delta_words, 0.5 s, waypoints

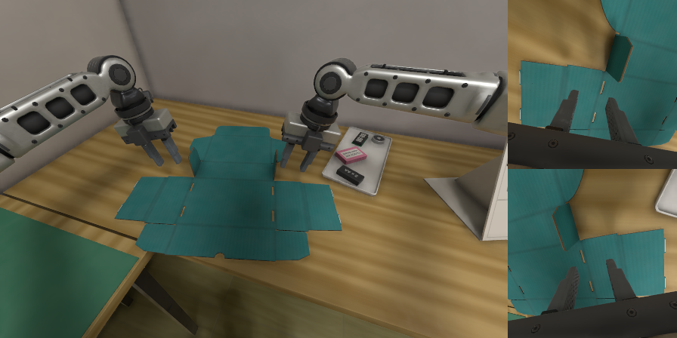R 98 330 373, -22 98 3, 97 22 -6, 40. L -217 331 392, 22 98 -1, 97 -22 -6, 40. Base. Head -4 43. Camera 1242, 0 68 73, 100 0 0

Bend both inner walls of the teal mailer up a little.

R right 93 down 66 near 57 tipnear 1 tipright 7 L left 98 down 66 near 45 tipleft 7 B499500500
